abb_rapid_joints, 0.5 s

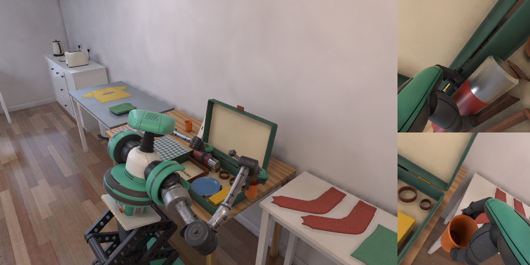R joints 123 110 -76 124 100 -78 19, 419 -402 183, 1 18 -98, 100 1 1, 52, tips 15 13 124, 23 80 125, 7 79 125, -10 43 56, -22 42 51. L joints 103 26 -85 115 41 -107 76, 533 45 56, 10 31 -95, -99 -1 -11, 50, tips 15 -14 124, 24 -78 125, 7 -79 125, -10 -43 56, -22 -42 51. Torso joints 115. Base. Camera -393 -1003 973, 56 68 -47, 77 -64 -1
T_ROB_R: MoveAbsJ [123.5,110.1,-76.4,124.1,100.3,-77.6,19.0], vmax, fine, tool0;
T_ROB_R: g_MoveTo 51.8;
T_ROB_R: Set_thumb [15.0,12.6,124.4];
T_ROB_R: Set_index [23.4,79.9,125.4];
T_ROB_R: Set_middle [6.7,79.1,125.3];
T_ROB_R: Set_ring [-10.0,43.0,55.8];
T_ROB_R: Set_little [-21.8,42.0,50.6];
T_ROB_L: MoveAbsJ [102.7,26.5,-85.5,115.5,41.0,-106.6,75.8], vmax, fine, tool0;
T_ROB_L: g_MoveTo 49.5;
T_ROB_L: Set_thumb [15.3,-13.8,124.3];
T_ROB_L: Set_index [23.6,-77.7,125.3];
T_ROB_L: Set_middle [6.6,-78.8,125.4];
T_ROB_L: Set_ring [-10.0,-42.6,56.1];
T_ROB_L: Set_little [-21.8,-41.8,50.8];
Set_torso [115.3];
Set_base [0.0,0.0,0.0];

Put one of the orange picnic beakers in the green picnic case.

T_ROB_R: MoveAbsJ [123.4,110.1,-76.6,124.1,100.2,-77.4,18.9], vmax, fine, tool0;
T_ROB_R: g_MoveTo 36.4;
T_ROB_R: Set_thumb [15.9,33.5,121.4];
T_ROB_R: Set_index [22.1,69.9,124.4];
T_ROB_R: Set_middle [6.9,70.0,123.3];
T_ROB_R: Set_ring [-10.2,43.3,55.7];
T_ROB_R: Set_little [-21.2,41.6,50.8];
T_ROB_L: MoveAbsJ [104.0,26.5,-85.0,115.7,42.9,-107.1,75.7], vmax, fine, tool0;
T_ROB_L: g_MoveTo 56.5;
T_ROB_L: Set_thumb [15.3,-9.5,124.4];
T_ROB_L: Set_index [23.8,-81.6,125.3];
T_ROB_L: Set_middle [6.7,-82.7,125.4];
T_ROB_L: Set_ring [-10.5,-42.1,56.7];
T_ROB_L: Set_little [-21.4,-41.8,50.7];
Set_torso [116.4];
Set_base [0.0,-0.2,0.0];
